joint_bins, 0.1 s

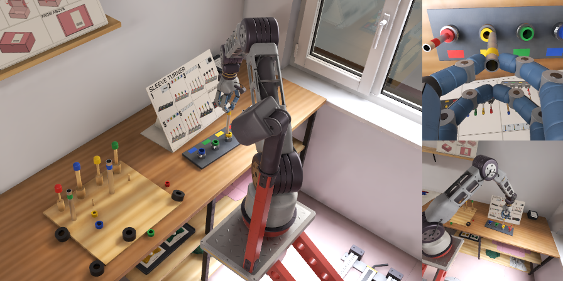R joints 40 46 90 -1 44 -124, 726 -397 191, -1 0 -100, 9 100 0, 9, tips 18 -13 146, 18 12 146, -18 6 143, -18 -6 143. Torso joints 475. Base. Camera -217 962 1425, 45 -61 -65, -77 -64 6

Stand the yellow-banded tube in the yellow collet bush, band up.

129 129 127 128 128 127 0 128 128 128 128 128 128 128 128 128 128 128 128 128 128 128 128
